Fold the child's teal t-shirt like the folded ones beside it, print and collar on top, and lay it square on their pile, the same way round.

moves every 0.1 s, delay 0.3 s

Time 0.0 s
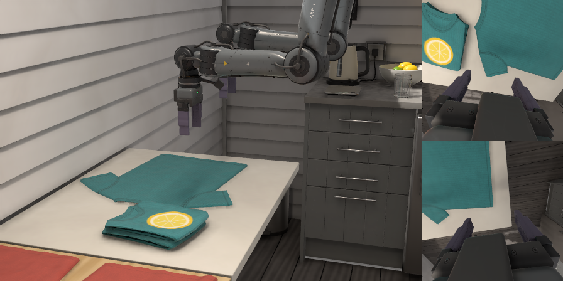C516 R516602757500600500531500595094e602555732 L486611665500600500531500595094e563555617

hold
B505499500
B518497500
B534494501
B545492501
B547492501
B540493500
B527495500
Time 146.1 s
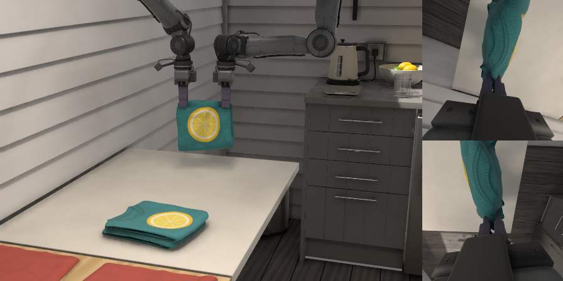C516 R516611749499600498505502600012e597555744 L477611751499600498494498400008e442498704

R514499505501487500500e514500496 L516499489500487500500
R515499506500487500500e513499495 L517500489500488500500
R514500505500487500500e513499495 L516500489500488500500
R513500505500487500500e512499496 L517500490500487500500
R513499505500488500500e511499496 L517499490500487500500
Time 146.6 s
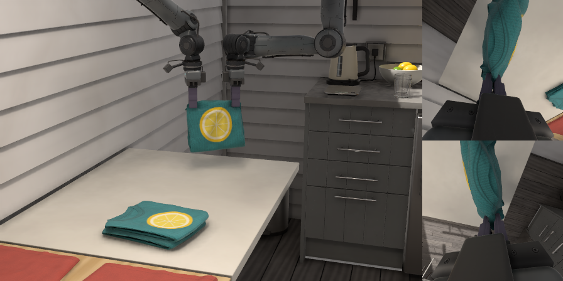C516 R524611752500600499482501598012e604554740 L486611745500600499517499401008e443502701

R513499504501488500500e512498497 L517499490500488500500
R512500504501488500500e510499497 L518500490500488500500
R511500504500488500500e507499495 L518500490500488500500
R511499504500489500500e508498495 L516499491500489500500
R510499503500489500500e510498498 L516499491500489500500
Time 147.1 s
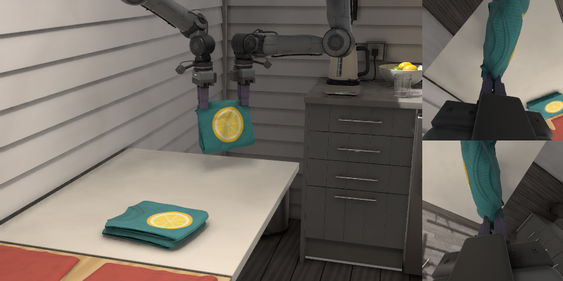C516 R531610755500600500460500592012e610554739 L496610740500600499539499408008e444507700

R509499504500489500500 L516500492500489500500
R509500504500490500500 L516500493500490500500
R508500502500491500500 L515499493500491500500
R507500503501491500500 L514500494500492500500
R506500502501492500500 L512500494500492500500
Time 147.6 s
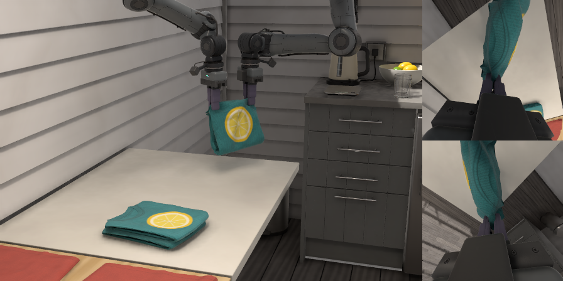C516 R536610757500600499443500582012e614553737 L505610735500600499557499418008e447511700

R506499502500492499500e507499498 L511500495500493500500e504504504
R505499501499494499500e507499498 L509500495500494500500
R503500501500496500500e504499500 L506500498
Re501500501
L499500500500499500500
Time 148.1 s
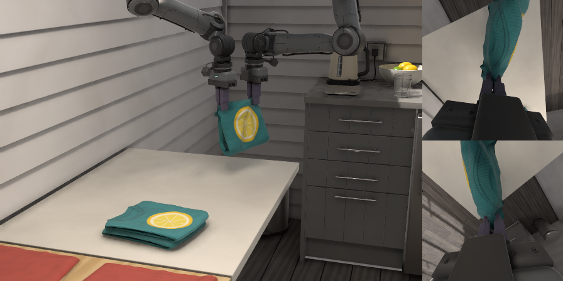C516 R540610758501600500433501574012e618552736 L511610732500600500567500426008e449514701

hold
hold
hold
hold
B500501500
